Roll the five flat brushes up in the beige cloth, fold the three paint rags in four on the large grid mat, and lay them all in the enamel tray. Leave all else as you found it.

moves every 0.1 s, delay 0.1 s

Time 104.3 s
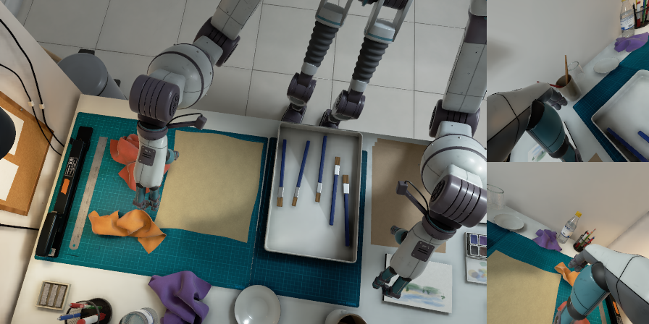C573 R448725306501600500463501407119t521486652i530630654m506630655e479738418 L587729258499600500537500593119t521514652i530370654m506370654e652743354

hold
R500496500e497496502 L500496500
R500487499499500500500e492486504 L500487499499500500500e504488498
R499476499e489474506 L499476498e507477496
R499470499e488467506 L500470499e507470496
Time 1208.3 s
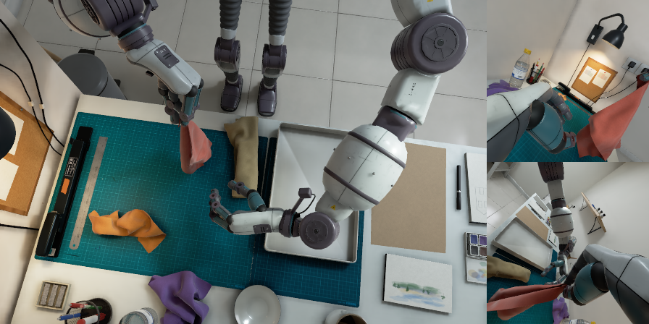C573 R465676328491590457587486453000t519550653i525568655m509556578e387697429 L486723298448547571583509555028t521466653i530418655m506418654e593661360

hold
hold
hold
hold
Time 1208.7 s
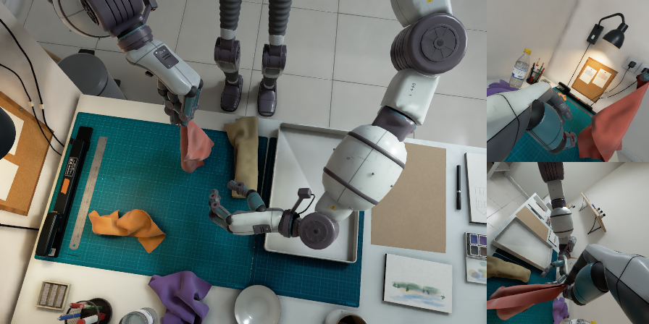C573 R465677328491590457587486453000t519550653i525568655m509556578e387697429 L486723298448547571583508555028t521466653i530418655m506418654e593661360

hold
hold
hold
hold
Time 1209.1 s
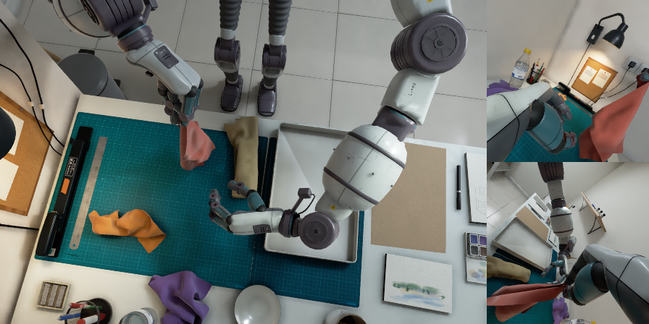C573 R465677328491590457587486453000t519550653i525568655m509556578e387697429 L486723298448547571583508555028t521466653i530418655m506418654e593661360

hold
hold
hold
hold
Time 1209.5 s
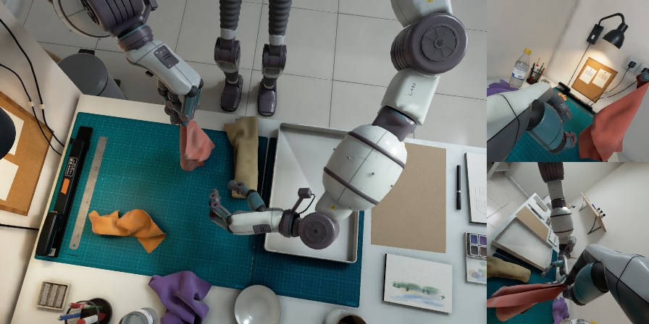C573 R465677328491590457587486453000t519550653i525568655m509556578e387697429 L486723298448547571583508555028t521466653i530418655m506418654e593661360

hold
hold
hold
hold
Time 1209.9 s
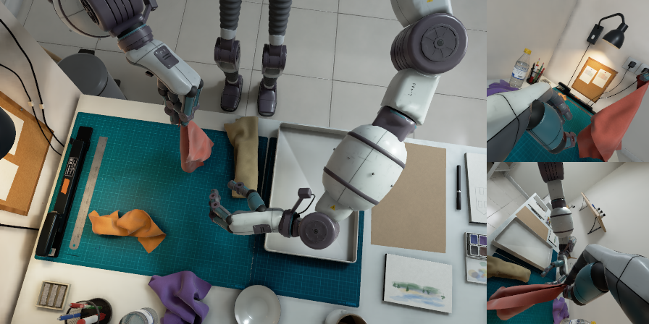C573 R465677328491590457587486453000t519550653i525568655m509556578e387697429 L486723298448547571583508555028t521466653i530418655m506418654e593661360

hold
hold
hold
R500497500500498500500
R501494500499497500500e501500498
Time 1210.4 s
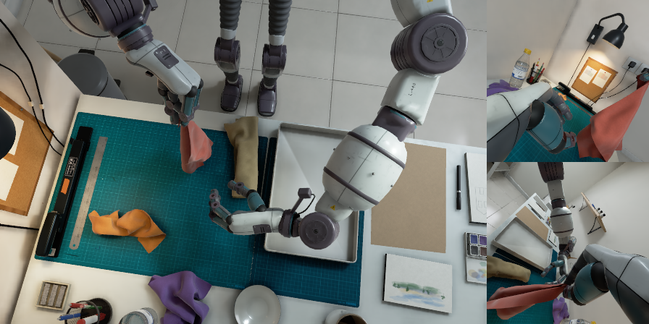C573 R465676328491590457587486453000t519550653i525568655m509556578e387697429 L486723298448547571583508555028t521466653i530418655m506418654e593661360

R501492500498496500500
R502494500499495500500
R501493500499495499500
R501493499499495499500
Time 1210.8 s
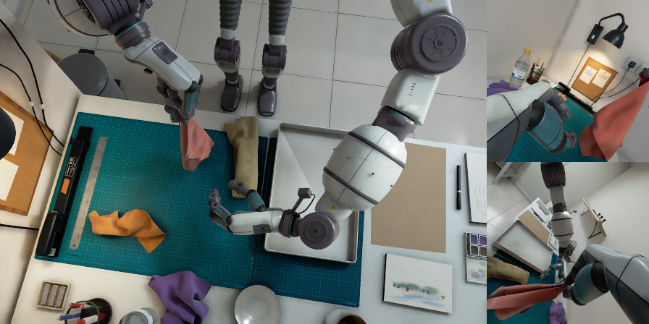C573 R466674328494589455590485459000t519550653i525568655m509556578e387696428 L486723298448547571583508555028t521466653i530418655m506418654e593661360

R502493499499495499500
R502493499498496500500
R501493500498496500500
R501493501499495500500
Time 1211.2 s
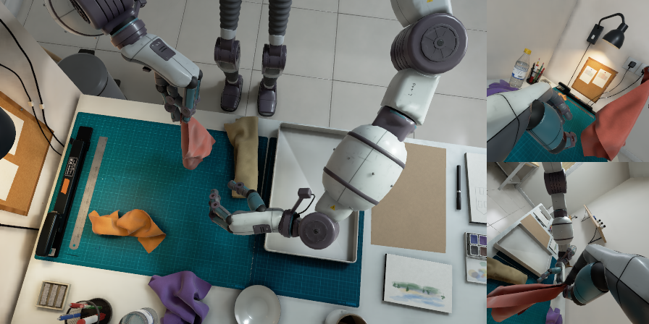C573 R466671327497588453592484465000t519550653i525568655m509556578e386695427 L486723298448547571583508555028t521466653i530418655m506418654e593661360

R501493500499495499500
R501494500499496499500
R501496500499497500500
hold
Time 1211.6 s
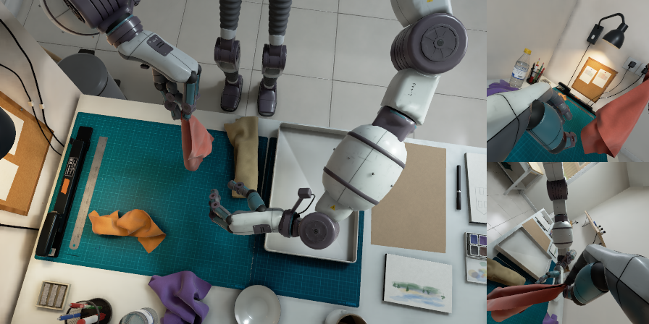C573 R467668327501587451594482471000t519550653i525568655m509556578e386694426 L486723298448547571583508555028t521466653i530418655m506418654e593661360

hold
hold
hold
hold
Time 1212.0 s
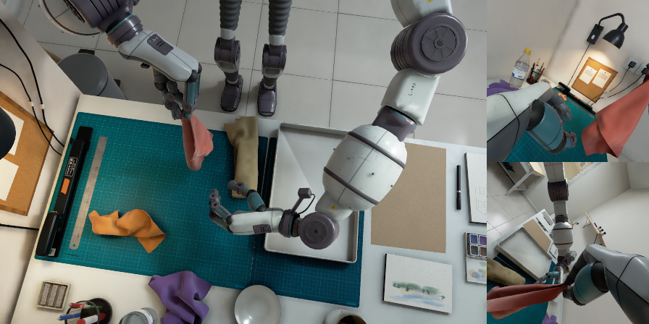C573 R467668327502587451595483472000t519550653i525568655m509556578e385693426 L486723298448547571583508555028t521466653i530418655m506418654e593661360

hold
hold
hold
hold
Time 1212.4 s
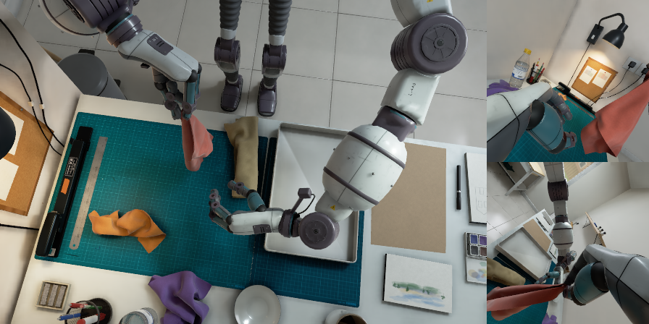C573 R467668327502587451595483472000t519550653i525568655m509556578e385693426 L486723298448547571583508555028t521466653i530418655m506418654e593661360

hold
hold
hold
hold
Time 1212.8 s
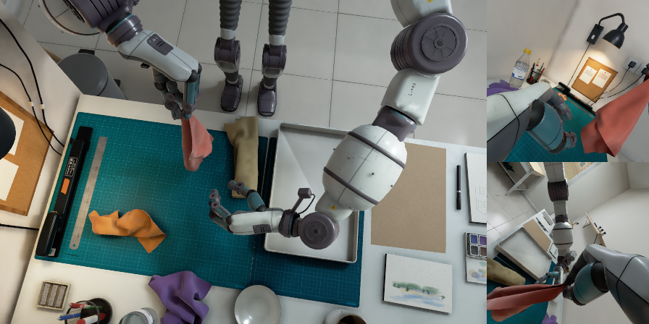C573 R467668327502587451595483472000t519550653i525568655m509556578e385693426 L486723298448547571583508555028t521466653i530418655m506418654e593661360

hold
hold
hold
hold
hold
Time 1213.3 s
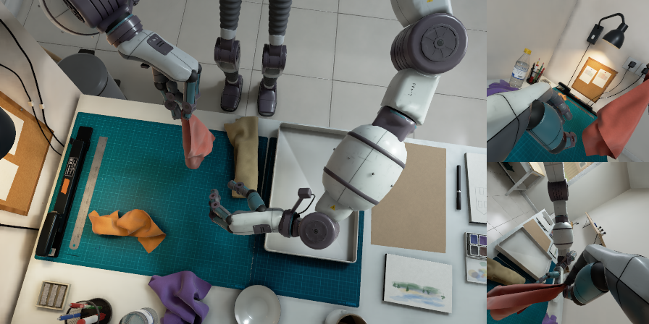C573 R467668327502587451595483472000t519550653i525568655m509556578e385693426 L486723298448547571583508555028t521466653i530418655m506418654e593661360

hold
hold
hold
hold
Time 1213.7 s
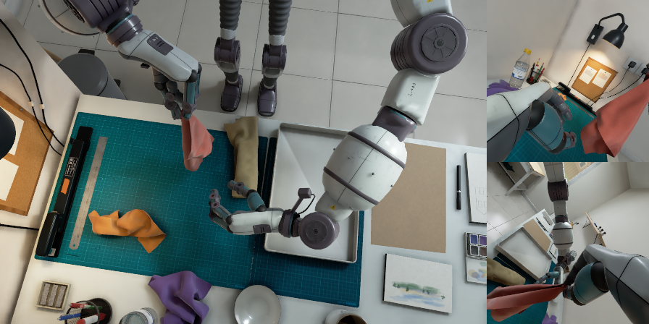C573 R467668327502587451595483472000t519550653i525568655m509556578e385693426 L486723298448547571583508555028t521466653i530418655m506418654e593661360

hold
hold
hold
hold
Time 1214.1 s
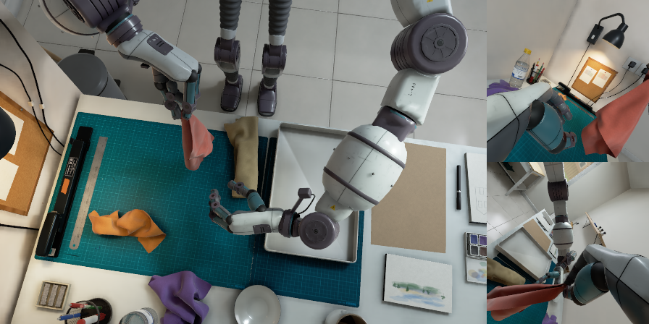C573 R467668327502587451595483472000t519550653i525568655m509556578e385693426 L486723298448547571583508555028t521466653i530418655m506418654e593661360

hold
hold
hold
hold
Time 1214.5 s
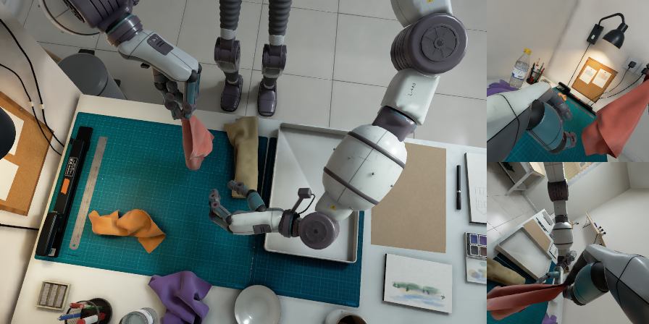C573 R467668327502587451595483472000t519550653i525568655m509556578e385693426 L486723298448547571583508555028t521466653i530418655m506418654e593661360

hold
hold
hold
hold
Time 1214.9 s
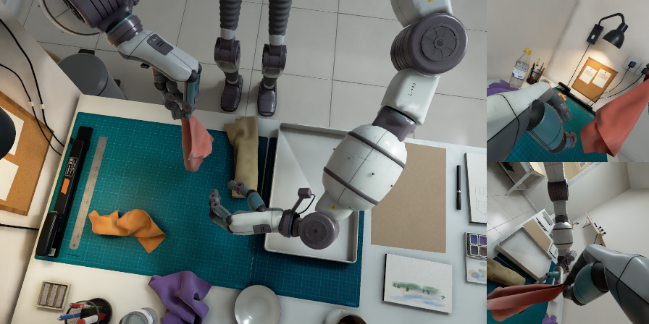C573 R467668327502587451595483472000t519550653i525568655m509556578e385693426 L486723298448547571583508555028t521466653i530418655m506418654e593661360

hold
hold
hold
hold
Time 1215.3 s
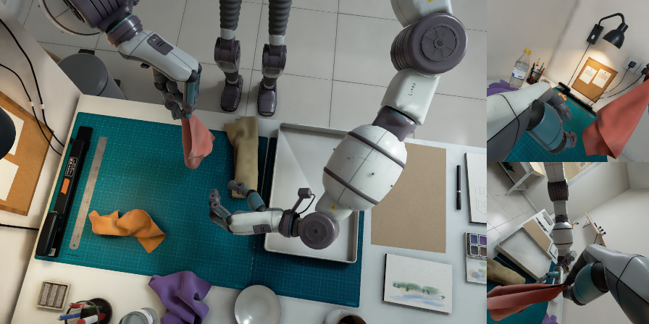C573 R467668327502587451595483472000t519550653i525568655m509556578e385693426 L486723298448547571583508555028t521466653i530418655m506418654e593661360

hold
R500500500496500502500
R499501500491500504500
R499501501489500505500
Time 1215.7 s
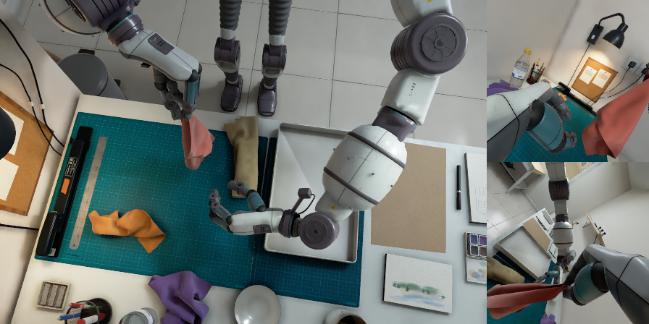C573 R467668327501586449595483473000t519550653i525568655m509556578e385693426 L486723298448547571583508555028t521466653i530418655m506418654e593661360

R499501501488499505500
R499501501488499505500
R499502501489500505500
R499502501489500505500
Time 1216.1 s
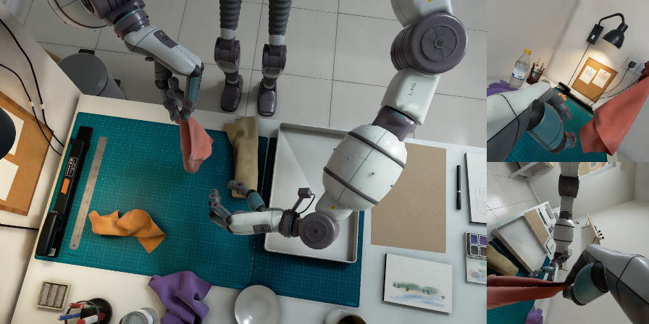C573 R466668327495576436596486476000t519550653i525568655m509556578e383695431 L486723298448547571583508555028t521466653i530418655m506418654e593661360

R499502500489499505500e500508515
R499502500488499505500
R499501500488500505500
R499502501489500506500
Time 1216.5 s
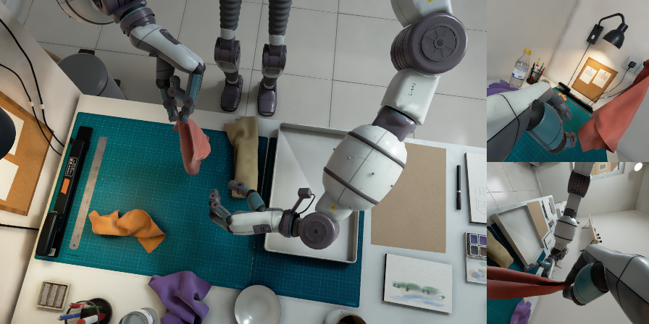C573 R466668326490563423597489479000t519550653i525568655m509556578e383698437 L486723298448547571583508555028t521466653i530418655m506418654e593661360

R499502501489499505500
R499502500489499505500
R499503500488500505500
R499502500488500505500
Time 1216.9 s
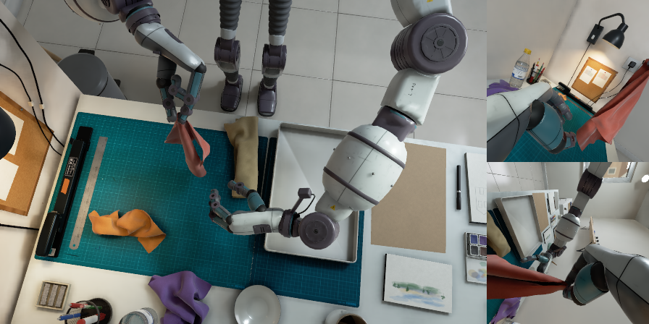C573 R465668326487551415598493481000t519550653i525568655m509556578e382700444 L486723298448547571583508555028t521466653i530418655m506418654e593661360

R499502500489499505500
hold
R499501500
R500500500499500500500
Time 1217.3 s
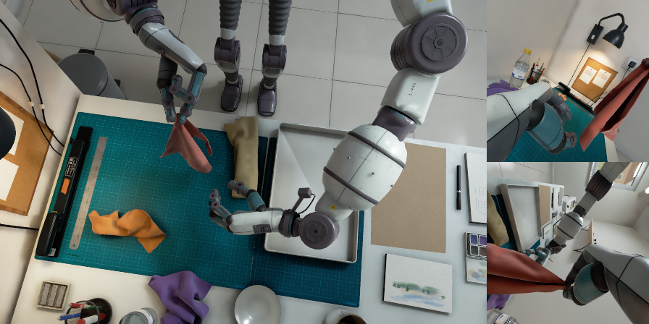C573 R465668326485538409598496482000t519550653i525568655m509556578e381702449 L486723298448547571583508555028t521466653i530418655m506418654e593661360

R500501500
hold
hold
hold
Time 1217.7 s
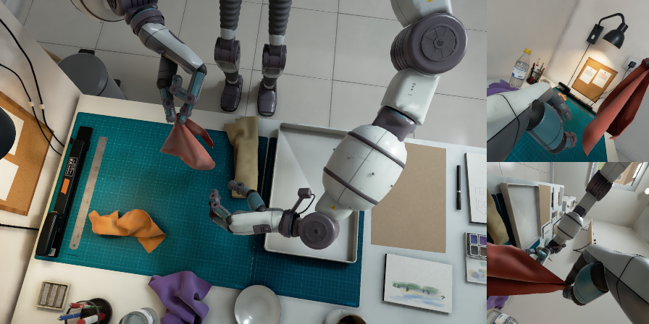C573 R465668326485537408598496482000t519550653i525568655m509556578e381702450 L486723298448547571583508555028t521466653i530418655m506418654e593661360

hold
hold
hold
hold
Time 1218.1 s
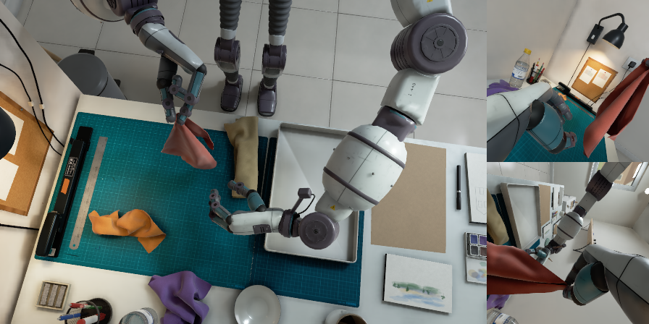C573 R465668326485537408598496482000t519550653i525568655m509556578e381702450 L486723298448547571583508555028t521466653i530418655m506418654e593661360

hold
hold
hold
hold
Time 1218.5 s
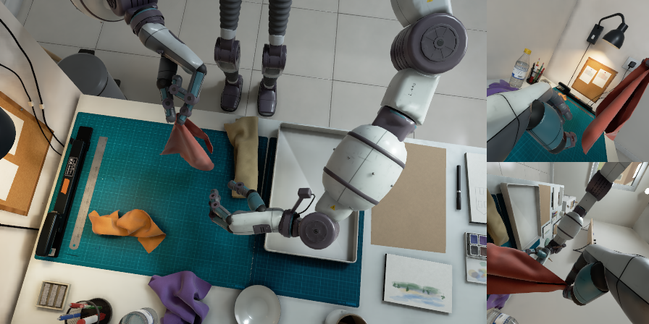C573 R465668326485537408598496482000t519550653i525568655m509556578e381702450 L486723298448547571583508555028t521466653i530418655m506418654e593661360

hold
hold
hold
hold
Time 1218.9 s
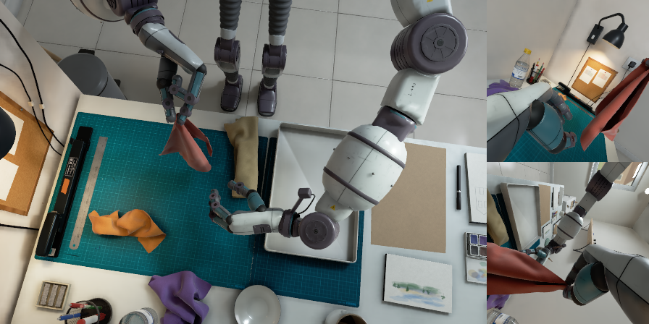C573 R465668326485537408598496482000t519550653i525568655m509556578e381702450 L486723298448547571583508555028t521466653i530418655m506418654e593661360

hold
hold
hold
hold
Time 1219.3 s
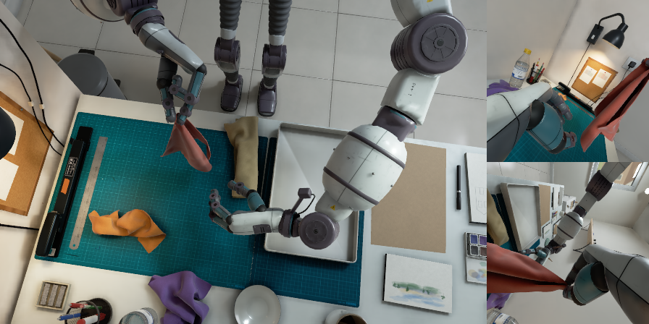C573 R465668326485537408598496482000t519550653i525568655m509556578e381702450 L486723298448547571583508555028t521466653i530418655m506418654e593661360

hold
hold
R499500500498500498500
R497500499496500495500
R496501500494499494500
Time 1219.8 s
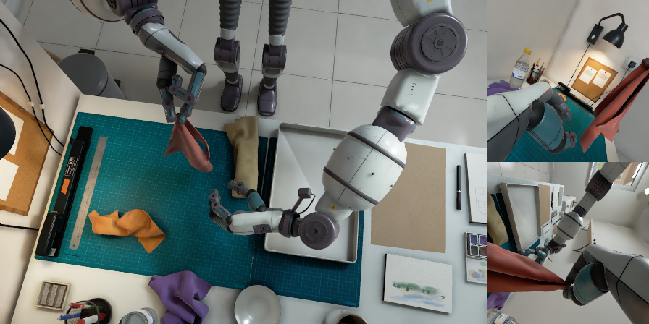C573 R464668326485537408598495482000t519550653i525568655m509556578e382702451 L486723298448547571583508555028t521466653i530418655m506418654e593661360

R496501500494499494500
R496502500494499493500
R496501500494500493500
R497501500494500494500
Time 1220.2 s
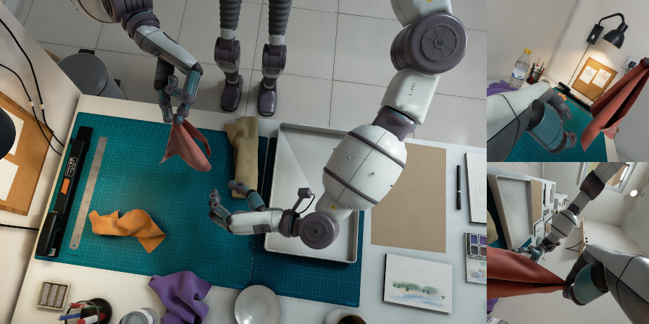C573 R463668325489531405597485484000t519550653i525568655m509556578e381704458 L486723298448547571583508555028t521466653i530418655m506418654e593661360

R497501500493499494500
R496501500493499494500
R496502500494499493500
R496501500494499493500
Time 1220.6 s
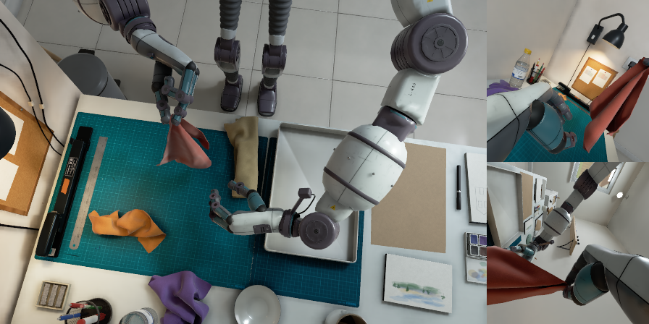C573 R462668325492524403596476486000t519550653i525568655m509556578e382706465 L486723298448547571583508555028t521466653i530418655m506418654e593661360

R497501500494500494500
R498501500496500497500
hold
hold
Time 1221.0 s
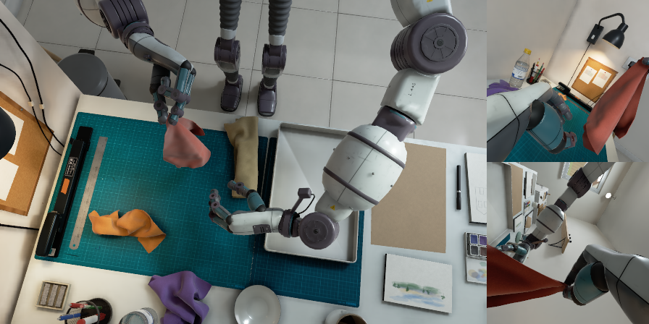C573 R461669325495517402593466489000t519550653i525568655m509556578e382707470 L486723298448547571583508555028t521466653i530418655m506418654e593661360

hold
hold
hold
hold
